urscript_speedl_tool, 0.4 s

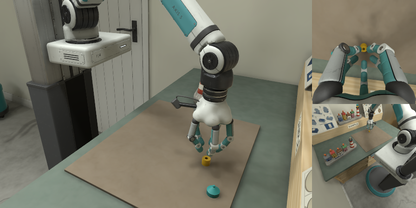R 149 400 545, 0 100 0, 95 0 32, 33, tips 0 -24 147, 23 -7 147, 14 20 147, -14 20 147, -23 -7 146. Base. Camera 1292, 0 44 90, 100 -1 0

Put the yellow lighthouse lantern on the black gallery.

speedl(in_tool([0.001, 0.001, 0.090, 0.00, 0.00, 0.00]), a=5)
rq_move(211)
set_thumb([0.000, 0.010, 0.000])
set_index([-0.010, 0.004, 0.000])
set_middle([-0.005, -0.008, 0.001])
set_ring([0.004, -0.006, -0.001])
set_little([0.007, 0.002, -0.001])
set_base([0.000, 0.000, 0.000])
